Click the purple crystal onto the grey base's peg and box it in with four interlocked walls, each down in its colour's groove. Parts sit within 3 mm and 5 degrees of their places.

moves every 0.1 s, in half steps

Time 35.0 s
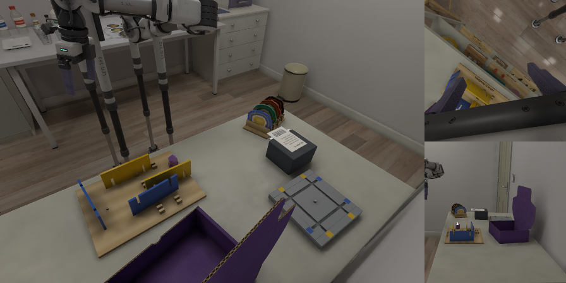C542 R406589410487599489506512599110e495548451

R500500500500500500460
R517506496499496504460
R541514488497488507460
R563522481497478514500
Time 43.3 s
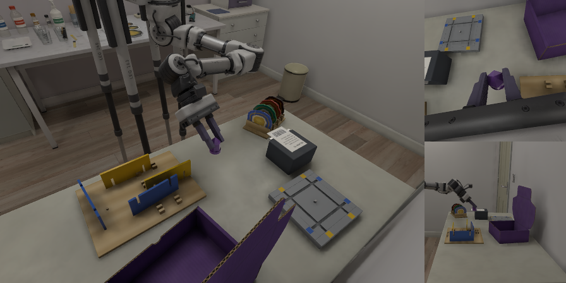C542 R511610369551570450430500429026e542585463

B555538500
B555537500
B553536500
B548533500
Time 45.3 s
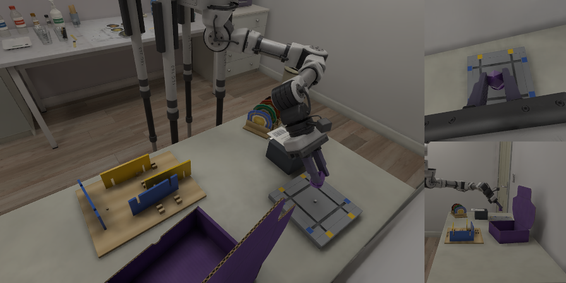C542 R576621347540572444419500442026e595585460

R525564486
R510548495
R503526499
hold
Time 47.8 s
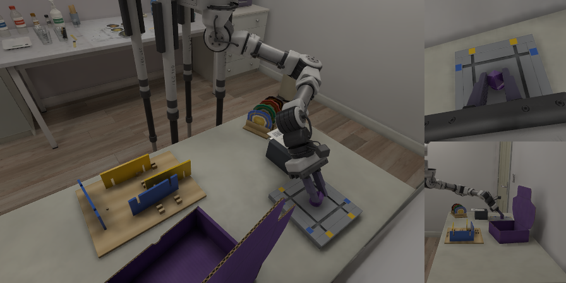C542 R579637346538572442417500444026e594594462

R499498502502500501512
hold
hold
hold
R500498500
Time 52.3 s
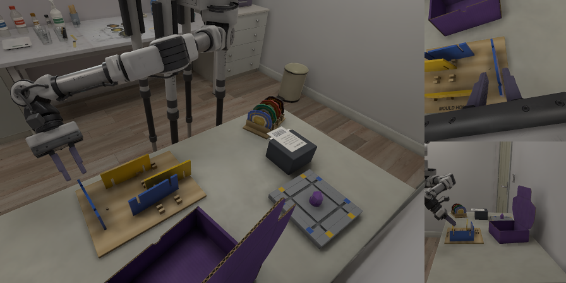C542 R418622347548568445424500435023e474562407

R533552459
R531548465
R525544473499502502500
R519534477
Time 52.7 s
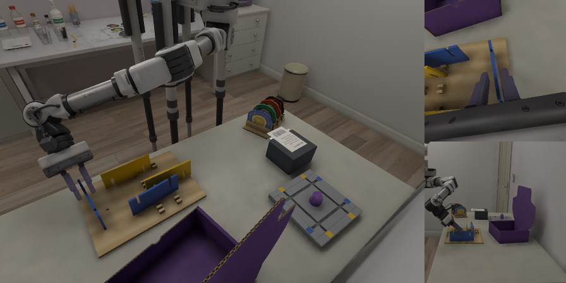C542 R424632340547569444424499435023e477568405

R515528482
R508516490
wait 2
R500500500500500500477
hold
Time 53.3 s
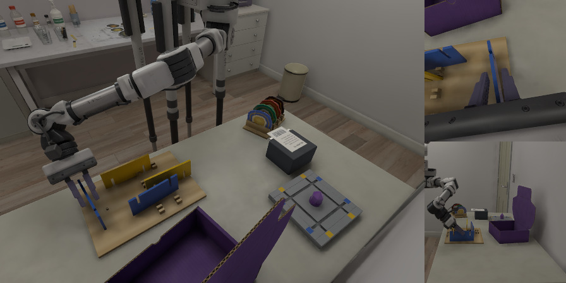C542 R426635338547569444424499435023e479570405

hold
hold
hold
hold
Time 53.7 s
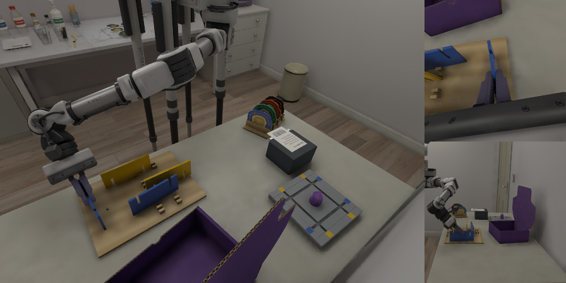C542 R426635338547569444424499435005e479570405

hold
hold
R504470500
R511440500500502500500
R532420499500508500500
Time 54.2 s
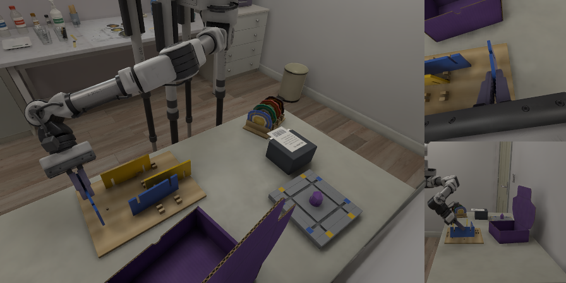C542 R427627338546569443423499436005e481566404

R555420497500516500500
R577432495500522500500
R589448495501524498500
R598464494503528499500
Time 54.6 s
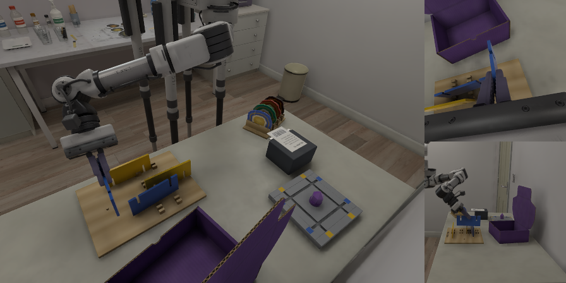C542 R444613337536568437413499450005e503552402

R601474493502530501500
R605484495500530500500
R604490497501530498500e641494530
R602494496500532500500e639502540
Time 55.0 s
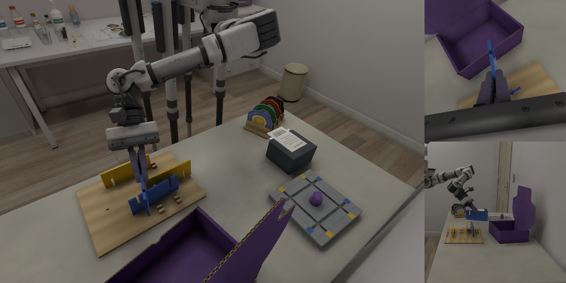C542 R463610336522569431405500469005e533546406

R605498495500532500500e632496552
R605498495500534500500
R604498497500534500500
R604502497500534500500e614516577
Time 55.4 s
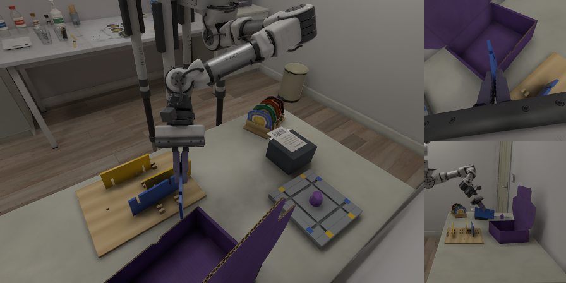C542 R486610336504569428400499493005e560545419

R603502498500534500500e606532581
R603500498500534500500e593522587
R605500499500534500500
R605500499501534498500
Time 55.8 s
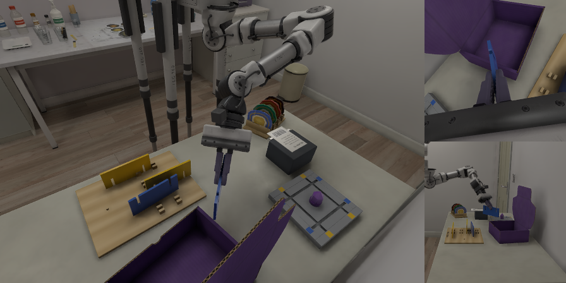C542 R511610335484569429402499522005e580549438

R603502500501534498500
R599500499500534500500
R596500500500532500500
R598500501500532500500e541574545
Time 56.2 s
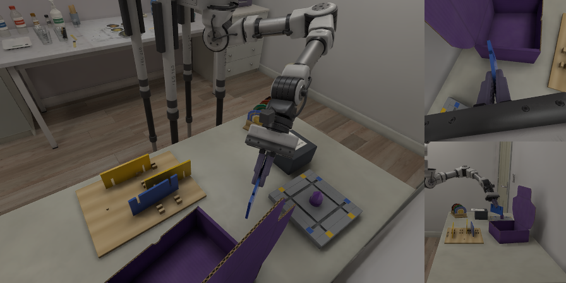C542 R532610335468569435410499544005e589549452

R600502501501534498500
R602506502500534500500
R602506502500534500500
R602510502500534500500
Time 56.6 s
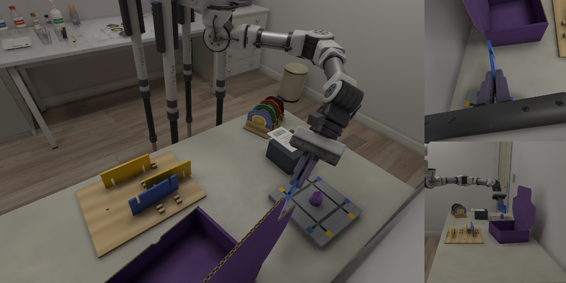C542 R554611335452569445424499565005e595570457

R601516504501532498500
R599526503499530497500
R597534503498528499500
R583546501500524500500
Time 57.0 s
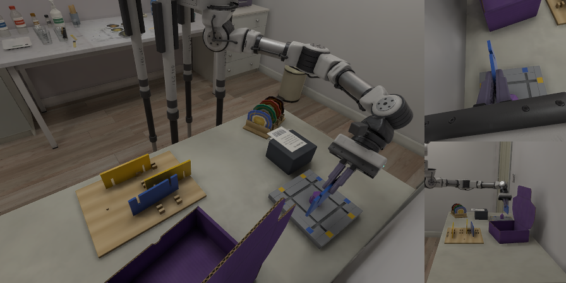C542 R575617336441568456439499580005e592580451

R566554501500518500500
R538554502501510498500
R517546500501504498500
R506528500
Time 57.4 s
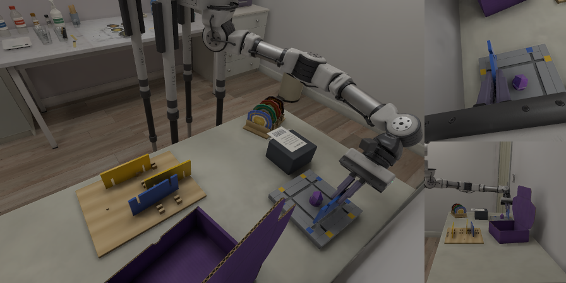C542 R582626336439568461445499584005e588585444

hold
R500500500
hold
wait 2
R501508496498502499500
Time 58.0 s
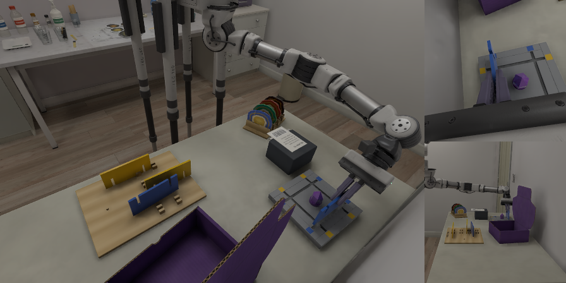C542 R583628336439569461445499584005e587585444

R502516494
R501518496498500499500
R502514501
R500512500
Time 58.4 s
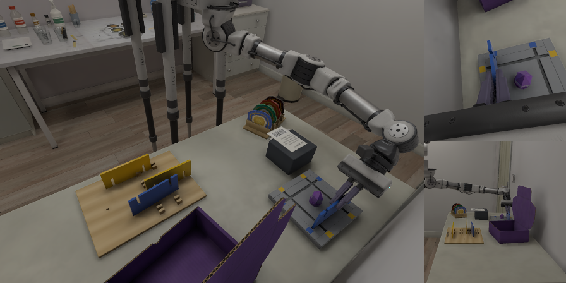C542 R583631335439568460446501584005e587587443

R500510500
hold
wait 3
R500500500500500500512
hold
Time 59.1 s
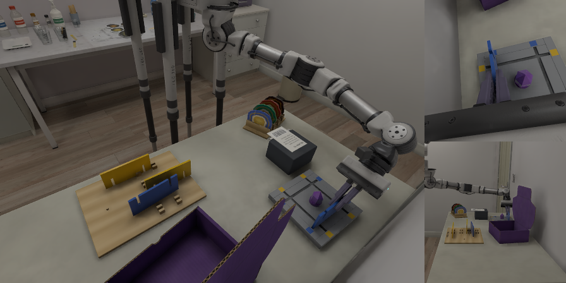C542 R583632335439568460446501584005e587587443

hold
hold
hold
hold
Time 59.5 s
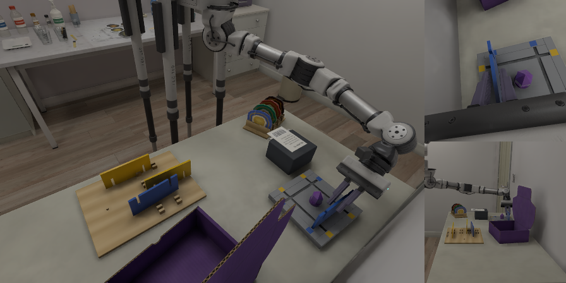C542 R583632335439568460446501584017e587587443

R500496500500500500515
R498472499
R491444501
R472422506
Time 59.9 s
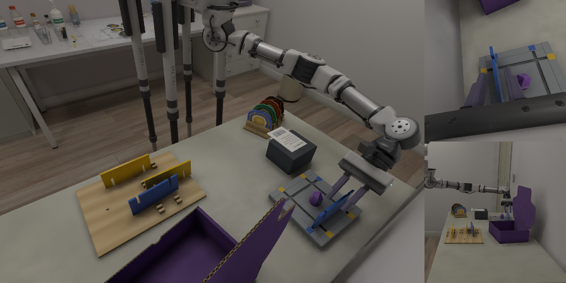C542 R582626335439568460445501584032e588585444

R450418509500498500500
R425434512
R408456517501498498492
R399478519
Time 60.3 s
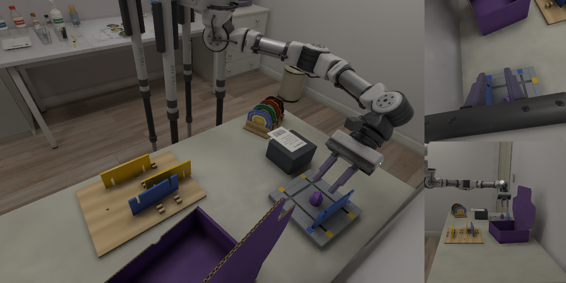C542 R570613338440569459444501583032e592579452

R396490520500496500500
R394498520e509488521
R394498520500498500500e506480513
R395500518502498501500
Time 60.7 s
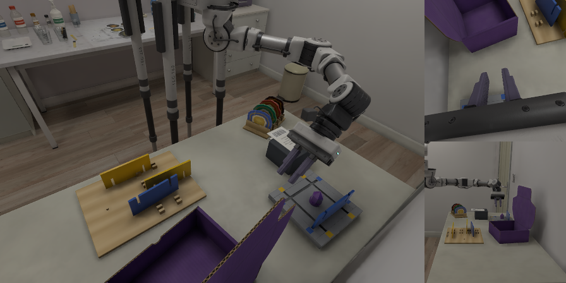C542 R545611343442570458442501582024e594575456

R395500518502498501500
R394500520500498500500
R394500520500496500500
R394500520
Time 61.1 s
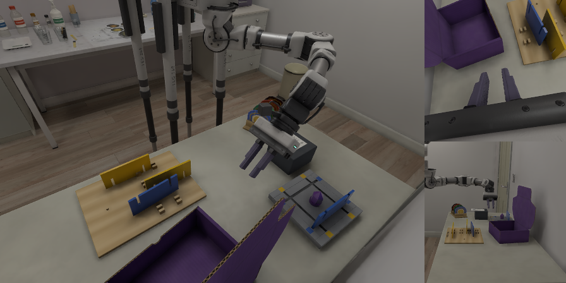C542 R525611346443570457441501580024e593570454

R392500519500498500500
R394502520501498498500
R395504518500498500500
R395506518500496500500
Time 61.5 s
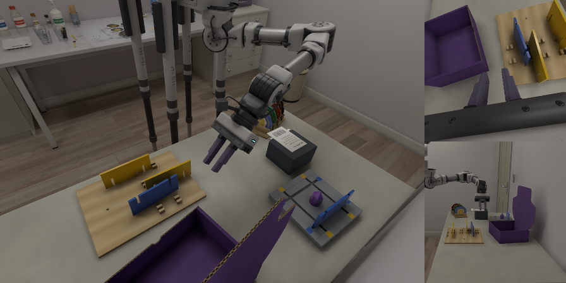C542 R499612351444570456439501579024e589560447

R397508519
R403510519500498500500
R419516516500498500500
R443520510
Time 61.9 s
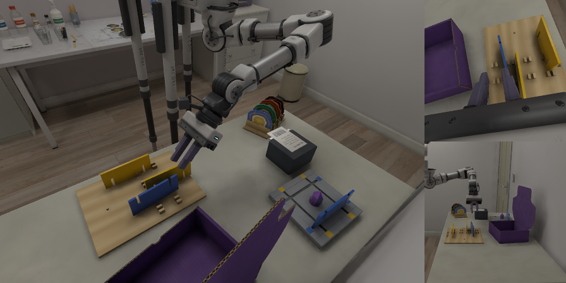C542 R479614355445571455437501578024e580551436

R466522506
R486516503
hold
hold
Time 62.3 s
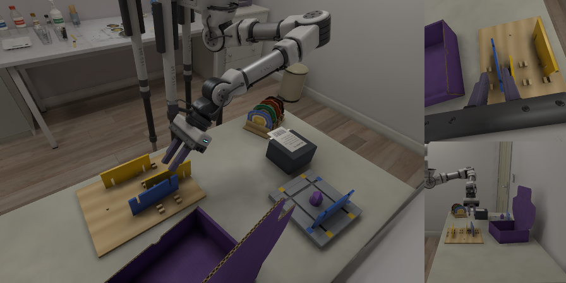C542 R474618356445571455437501578024e577551433

hold
R489518489500498500500
R475538480502498501500
R466552476
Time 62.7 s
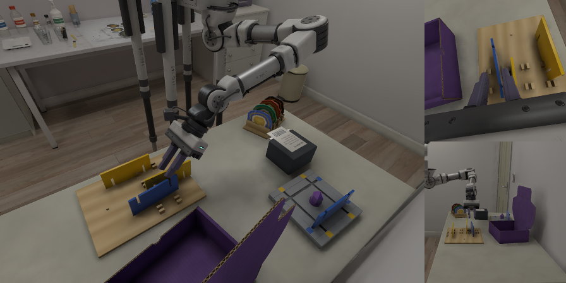C542 R472621354445571455437500577024e575554430

R467552475
R470548478500498500500
R475540480e475526471
R481534482
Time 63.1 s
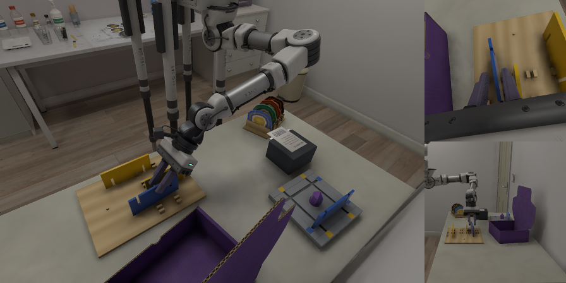C542 R465632349446571455436500577024e569561422

R484526485
R490516492
hold
hold
R500498500500500500476
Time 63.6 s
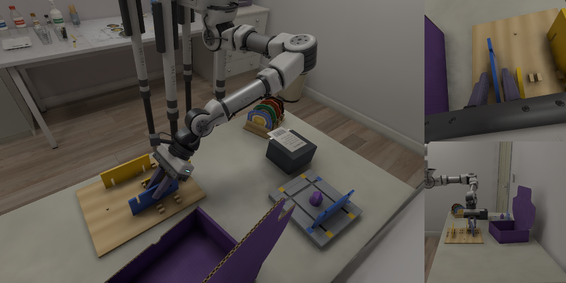C542 R463635347446571455436500577024e567564420

hold
hold
hold
hold
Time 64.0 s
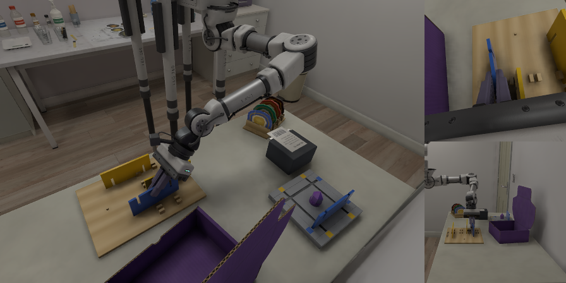C542 R463635347446571455436500577006e567564420

hold
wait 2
R504470501
R512440502
R535422505500502500500
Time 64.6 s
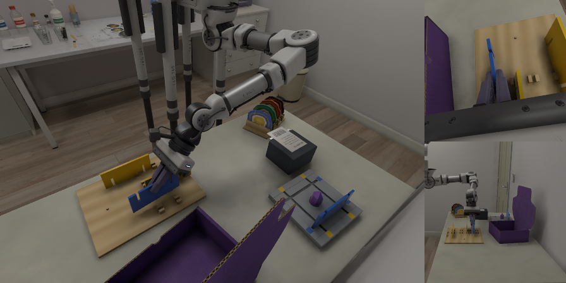C542 R463631347446571455436500577005e568560421

R557420507
R579432506500502500500
R593448508500504500500
R602464509502504501500
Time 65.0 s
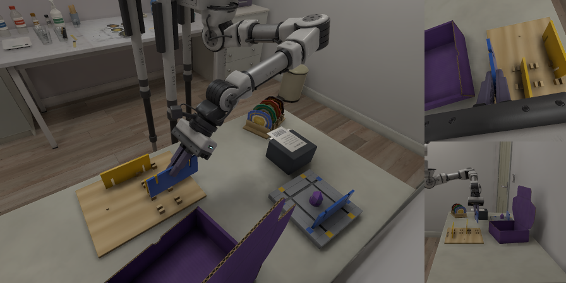C542 R477616348445571456437500578005e578553433

R605476510502504501500
R608484509500504500500
R610490509500504500500
R610496509
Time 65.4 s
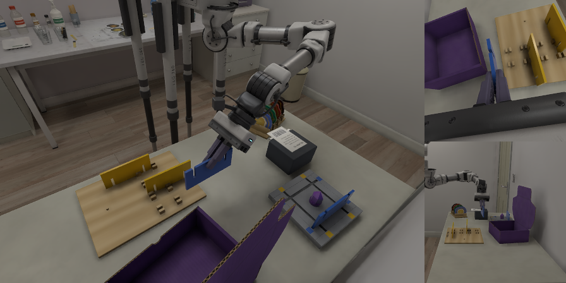C542 R503610351444571458440499580005e589561448

R608498509500504500500
R608500509
R610502509500504500500
R609506511
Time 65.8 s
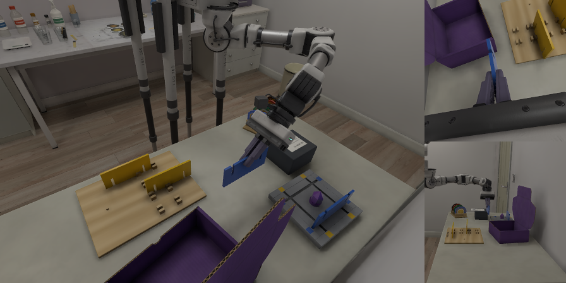C542 R526610353442571459442499581005e595569460

R609508511500502500500
R608512509500504500500
R608516509
R603526509500502500500
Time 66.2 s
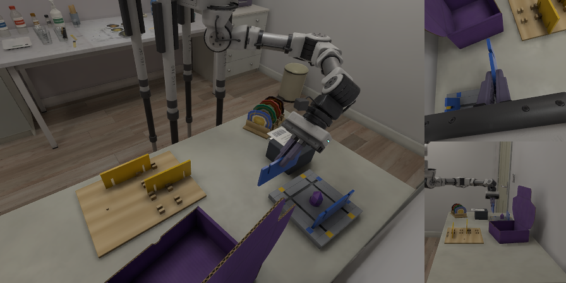C542 R550613355441570460444499583005e598576467

R599536510501502498500
R583548508501504498500
R562556504
R535552503
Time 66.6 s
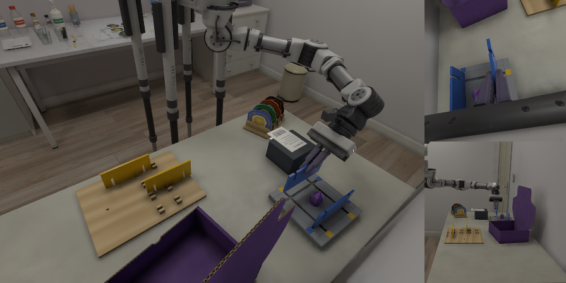C542 R566621356441571462445500584005e598583469

R515542501
R504522500
R502508501
R500500500
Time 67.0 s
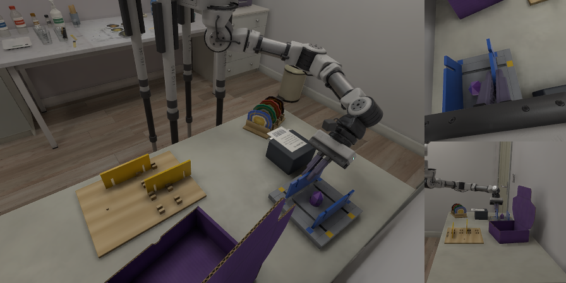C542 R570628356441571461445500584005e597586469

hold
hold
hold
R500510500
R499520497
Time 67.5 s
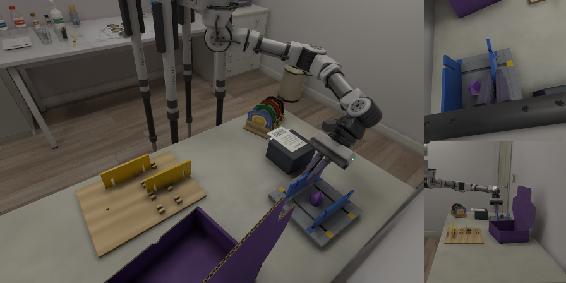C542 R569629356441571461445500584005e597586469

R499522497
R500514500
R500510500
R500510500
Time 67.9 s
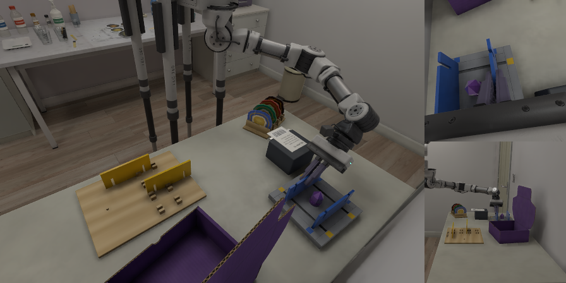C542 R569632356441571461445500584005e597588469

hold
hold
hold
R500502500502500501512
hold
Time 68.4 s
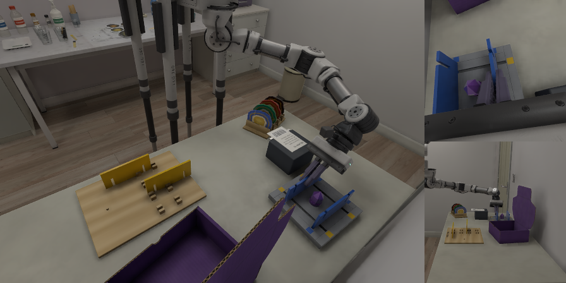C542 R569633356441571462445499584005e597588469

hold
hold
hold
hold
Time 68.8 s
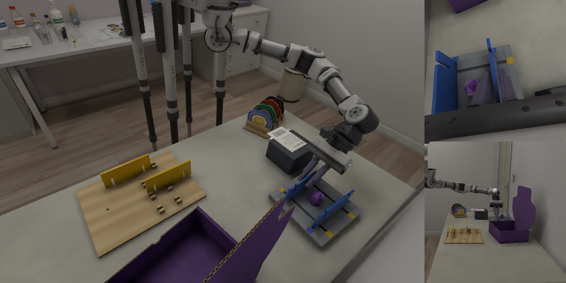C542 R569633356441571462445499584017e597588468

R497484501500500500515
R493456502
R475434503
R450426507
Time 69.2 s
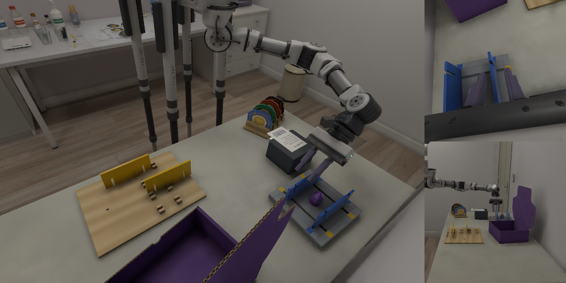C542 R566623357441571462445499584032e597584469

R427434511
R411450515
R400466516500500500500e503462508
R396478516e501464498
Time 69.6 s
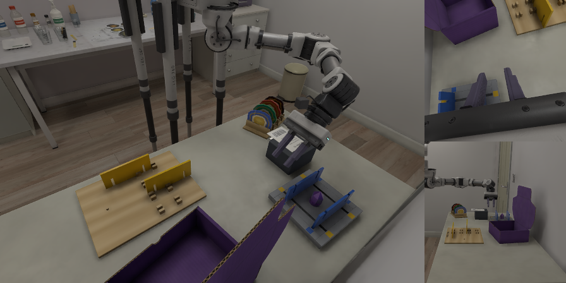C542 R546613360441571462445499583032e599576471

R396486516501500498500e499472491
R395490518e497474486
R395496518e494468481
R395500518e491466473
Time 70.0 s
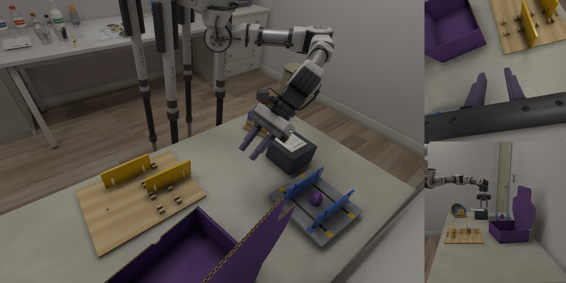C542 R524612364442572462445499583032e598569468

R393500517500500500500e489468466
R394500515e484460458
R396504516e478456451
R395508518500500500500e472458444
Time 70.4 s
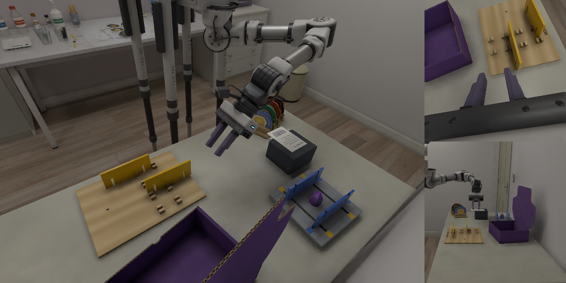C542 R501613367442572462445499583032e594561459

R400510516
R411514515
R431518512
R455522506500500500500
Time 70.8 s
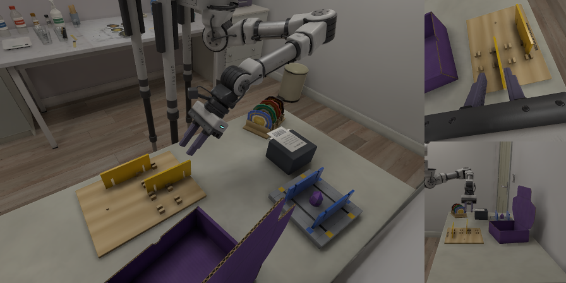C542 R483616370442572462445499583032e588553447

R478520502
hold
R497502501
hold
hold
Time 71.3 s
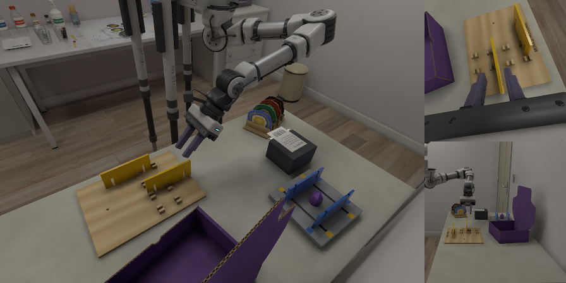C542 R482618371442572462445499583032e586553445

hold
R490518492500500500491
R478538485
R469550480
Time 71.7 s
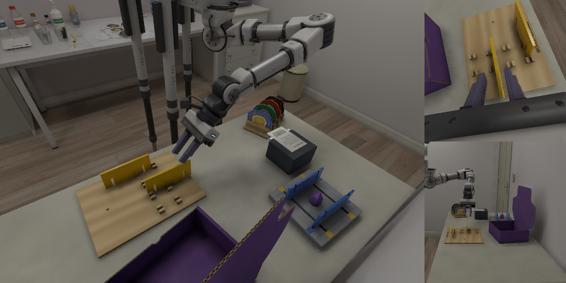C542 R478623369442572462445499583029e584554441

R467552479
R468546482500498500500
R475540482
R480532486
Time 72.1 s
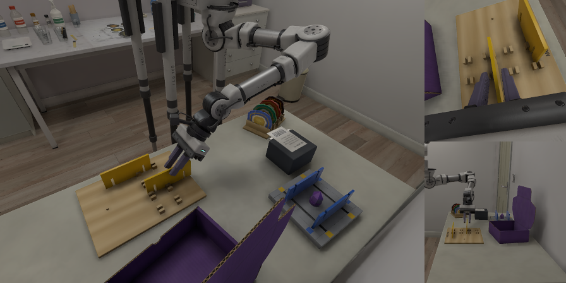C542 R472633365443572462444499583023e579561433

R483524487
R489514494
hold
hold
R502500501500500500477
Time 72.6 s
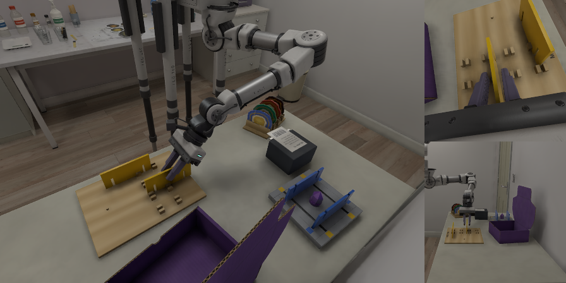C542 R470635364443572462444499583023e578564430

hold
hold
hold
hold
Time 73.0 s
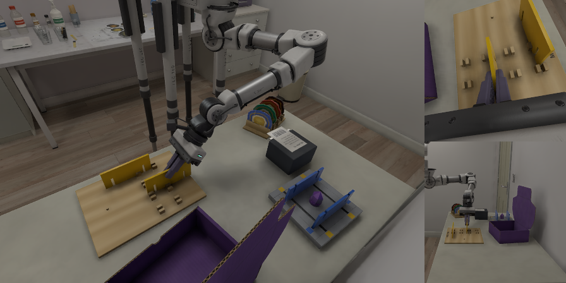C542 R470636364443572462444499583005e578564430

hold
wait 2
R503470499
R510438495500496500500e503452514
R530416490500486500500
